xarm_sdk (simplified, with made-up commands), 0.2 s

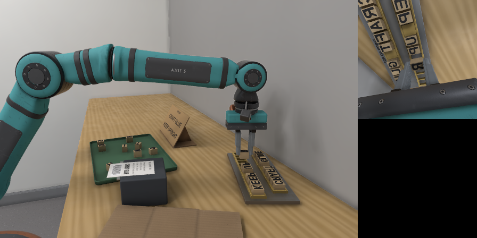R 869 -375 888, 0 0 -100, -87 49 0, 25. Base. Camera 376 -931 1191, 43 86 -27, 89 -45 -2
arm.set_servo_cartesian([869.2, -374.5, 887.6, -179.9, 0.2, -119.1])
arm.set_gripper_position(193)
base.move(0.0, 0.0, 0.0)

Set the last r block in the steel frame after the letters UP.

arm.set_servo_cartesian([871.0, -376.5, 886.1, -180.0, 0.3, -118.1])
arm.set_gripper_position(0)
